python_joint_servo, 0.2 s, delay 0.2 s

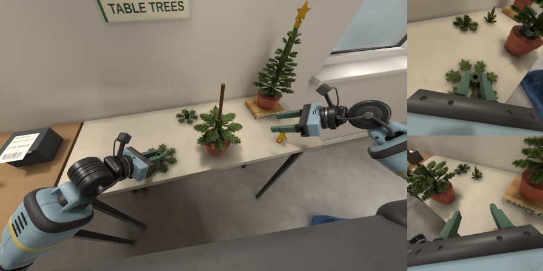R joints 41 64 -8 113 -86 55 -31, 524 -321 914, 53 63 -57, 77 -64 0, 66. L joints 48 38 -35 126 -142 59 9, 499 113 831, 58 -56 -59, -69 -73 0, 22. Torso joints 374. Base. Head -8 50. Camera 202 -11 1272, 64 -9 -77, -14 -99 0
right.servo_j([0.722, 1.126, -0.131, 1.971, -1.503, 0.958, -0.533])
right.gripper.move(0.066)
left.servo_j([0.845, 0.672, -0.612, 2.202, -2.473, 1.031, 0.166])
left.gripper.move(0.022)
torso.move(0.374)
base.move(0.000, 0.000, 0.000)
head.move(-0.138, 0.872)

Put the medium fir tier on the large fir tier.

right.servo_j([0.722, 1.125, -0.131, 1.970, -1.503, 0.958, -0.534])
left.servo_j([0.964, 0.647, -0.590, 2.294, -2.411, 1.204, 0.234])
left.gripper.move(0.018)
